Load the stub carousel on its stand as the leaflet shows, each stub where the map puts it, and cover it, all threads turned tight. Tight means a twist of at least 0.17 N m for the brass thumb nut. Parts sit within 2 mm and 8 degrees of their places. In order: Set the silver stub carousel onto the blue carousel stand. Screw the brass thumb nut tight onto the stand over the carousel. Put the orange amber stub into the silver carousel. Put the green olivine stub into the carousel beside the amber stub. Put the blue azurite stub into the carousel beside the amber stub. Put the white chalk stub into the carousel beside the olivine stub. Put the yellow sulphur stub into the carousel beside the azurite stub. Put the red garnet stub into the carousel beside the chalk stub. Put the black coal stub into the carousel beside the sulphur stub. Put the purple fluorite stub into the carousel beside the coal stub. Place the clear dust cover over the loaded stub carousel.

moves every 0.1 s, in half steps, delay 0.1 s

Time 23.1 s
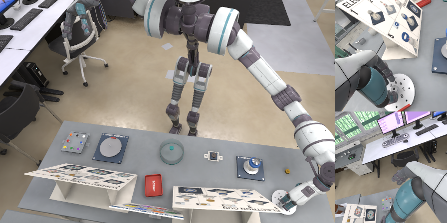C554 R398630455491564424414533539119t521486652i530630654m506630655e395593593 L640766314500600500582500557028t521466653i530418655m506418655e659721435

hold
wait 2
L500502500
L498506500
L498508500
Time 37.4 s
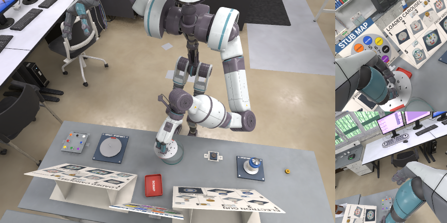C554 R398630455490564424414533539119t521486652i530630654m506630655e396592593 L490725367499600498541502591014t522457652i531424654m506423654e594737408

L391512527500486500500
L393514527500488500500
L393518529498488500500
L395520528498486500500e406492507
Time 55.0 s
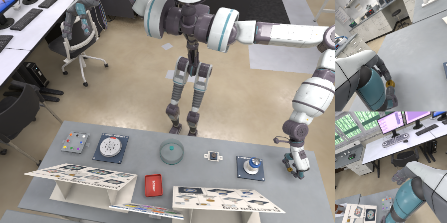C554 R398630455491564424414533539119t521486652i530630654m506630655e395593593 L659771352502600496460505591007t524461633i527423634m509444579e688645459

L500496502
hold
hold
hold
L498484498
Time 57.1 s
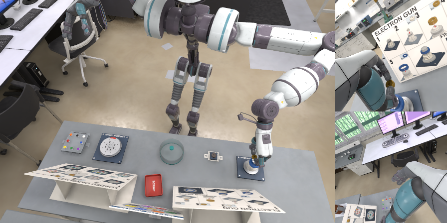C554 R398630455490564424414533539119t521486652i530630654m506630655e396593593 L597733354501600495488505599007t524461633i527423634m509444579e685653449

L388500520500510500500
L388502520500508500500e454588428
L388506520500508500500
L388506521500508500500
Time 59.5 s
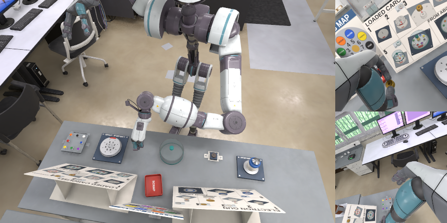C554 R398630455490564424414533539119t521486652i530630654m506630655e396593593 L456748380500600495518505598007t524461633i527423634m509444579e572721395

L392526519500504502500e403508517
L392526519e404504521
L394526521498502502500e407500527
L398526520498504502500e411500528
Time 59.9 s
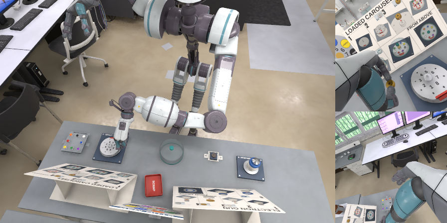C554 R398630455490564424414533539119t521486652i530630654m506630655e396593593 L433753384500600495520505598007t526461633i527423634m509444579e551722398

L405524517e419498529
L431532513e443504525
L458530504
L484522500
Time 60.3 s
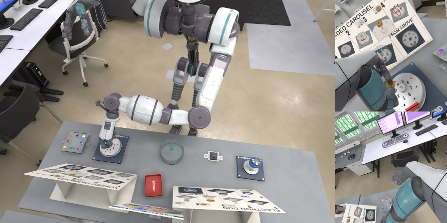C554 R398630455490564424414533539119t521486652i530630654m506630655e396593593 L414759388500600495521505598007t526461633i527423634m509444579e534721404

hold
hold
hold
L500502500
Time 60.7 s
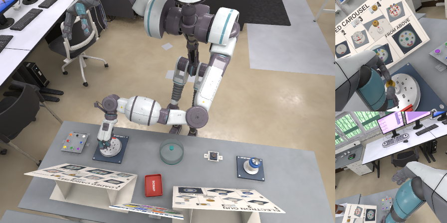C554 R398630455491564424414533539119t521486652i530630654m506630655e395593593 L412762388499600495521505598007t526461633i527423634m509444579e532722405

L500506500
L500510498
L502512498
L502510500
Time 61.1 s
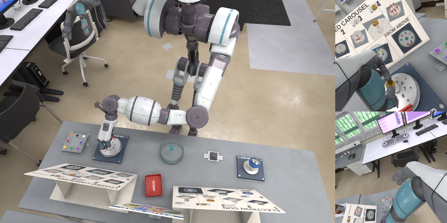C554 R398630455491564424414533539119t521486652i530630654m506630655e395593593 L411763388499600495521506598007t526461633i527423634m509444579e532723406

L502512502
L500512500
L500512500
L500510500
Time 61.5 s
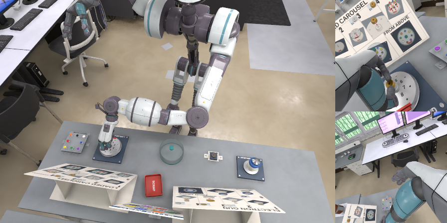C554 R398630455491564424414533539119t521486652i530630654m506630655e395593593 L412765388499600495521505598007t526461633i527423634m509444579e533724406

L500512500
L500510500
L500500500
hold
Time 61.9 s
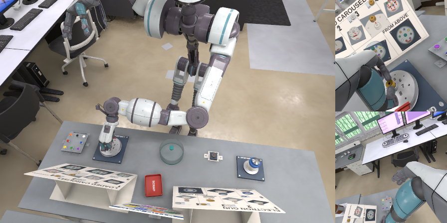C554 R398630455491564424414533539119t521486652i530630654m506630655e395593593 L412767388499600495521505598007t526461632i527423634m509444579e533725407

hold
hold
hold
hold
L498500498500516500500
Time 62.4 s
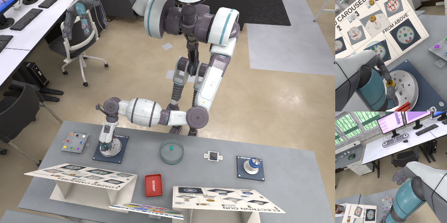C554 R398630455491564424414533539119t521486652i530630654m506630655e395593593 L412767388499600495521505598007t526461633i527423634m509444579e533725407

L498500498500534500500
L498500498500554500500
L496500499500568502500e563478464
L496502499500584502500
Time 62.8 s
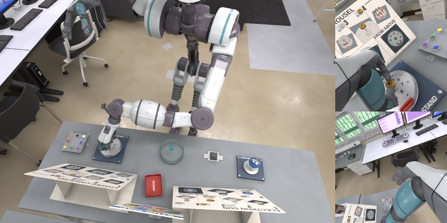C554 R398630455491564424414533538119t521486652i530630654m506630655e395593593 L412767388498600495548505587007t525461633i527423634m509444579e539724403

L496502499502594502500t502491497i501508497
L496500499502568502500t501496499i501503499e544472471
L498500498503530504500t500501500i501500500
Li500499500
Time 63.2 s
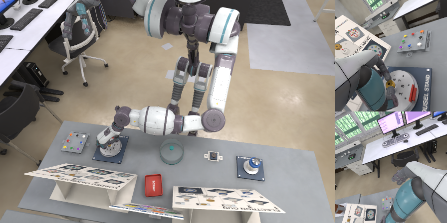C554 R398630455491564424414533539119t521486652i530630654m506630655e395593593 L411767388496600497586505551008t525462633i527423635m509444579e551717396

hold
Lt500501500i499499500
Lt501502500i500497500
Lt501503500i500496499
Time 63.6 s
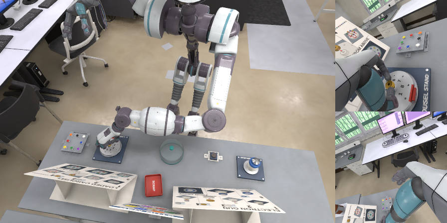C554 R398630455491564424414533539119t521486652i530630654m506630655e395593594 L411767388495600497586506550011t524464633i526421635m509444579e552717395

Li500498500
Lt500501500m500501505
Lt499500500i499500501m500502509
Lt499500500i499499500m500502509
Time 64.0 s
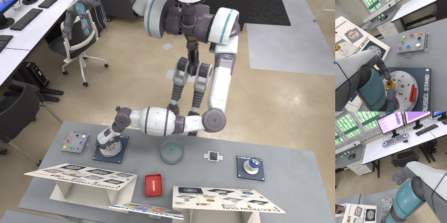C554 R398630455491564424414533539119t521486652i530630654m506630655e395593593 L411767388495600498586506550014t525466633i526418635m509445584e552717395

Lm500500507
Lm500500505
hold
L498500500t500499500i500501500m500500503
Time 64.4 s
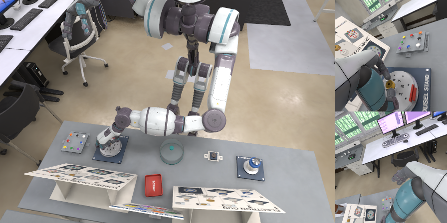C554 R398630455491564424414533539119t521486652i530630654m506630655e395593593 L411767388495600498586506551014t524466633i526417635m509446591e552717395

L490502504m500500501
L481502505i500500501
L487502494t500499500i500501500
L502500475t501494498i501504498m500500497
